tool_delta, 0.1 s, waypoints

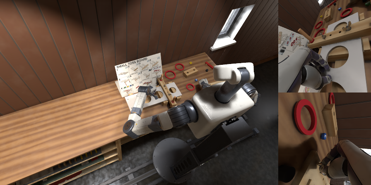R 689 1320 956, 62 74 25, -38 0 93, 0, tips 14 40 125, 17 48 125, 6 43 71, -10 40 63, -21 39 56. L 187 1282 826, 7 99 9, -59 11 -80, 13, tips 16 -33 125, 21 -61 126, 4 -61 125, -13 -62 122, -27 -64 109. Base. Camera 1362, 5 84 55, 100 -6 0

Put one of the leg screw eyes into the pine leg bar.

R501502500500500500501t503521491i503480491m500500498r500500498l501500500 L499505518500499500514t497515501i500500499m500500499l500500500 B500500500
